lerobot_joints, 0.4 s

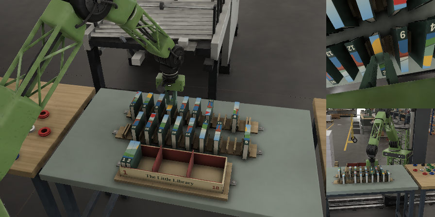R joints -9 47 93 0 40 153, 913 134 78, 0 0 -100, -59 81 0, 19. Torso joints 640. Base. Camera 199 -758 933, 48 64 -61, 77 -63 -6
{"j1.pos": -9.0, "j2.pos": 46.6, "j3.pos": 93.3, "j4.pos": -0.3, "j5.pos": 40.3, "j6.pos": 153.2, "grip.pos": 18, "t1.pos": 640.5, "forward.pos": 0.0, "left.pos": 0.0, "turn_left.pos": 0.0}

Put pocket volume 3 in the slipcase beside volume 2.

{"j1.pos": -9.0, "j2.pos": 46.2, "j3.pos": 93.3, "j4.pos": -0.3, "j5.pos": 40.7, "j6.pos": 153.2, "grip.pos": 9, "t1.pos": 640.6, "forward.pos": 0.0, "left.pos": 0.0, "turn_left.pos": 0.0}
